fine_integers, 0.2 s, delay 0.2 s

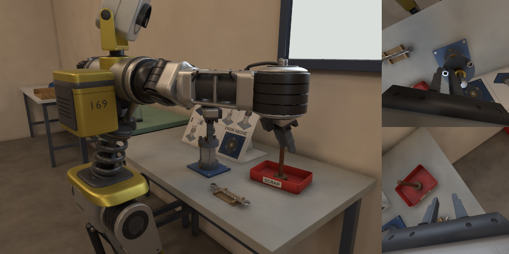R 361 -378 199, 37 -18 -91, -45 -89 0, 32. L 379 -46 146, 0 0 -100, 63 78 0, 17. Base. Camera -364 -765 473, 64 72 -26, 74 -67 -2
36083,-37794,19882,29053,-6878,6232,3247,37935,-4609,14579,-10512,-29579,-21,1719,0,0,0

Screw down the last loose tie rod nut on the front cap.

36093,-37788,19899,29052,-6878,6233,3247,37911,-4595,15371,-2873,-31247,-18,1719,-4,-3,-1
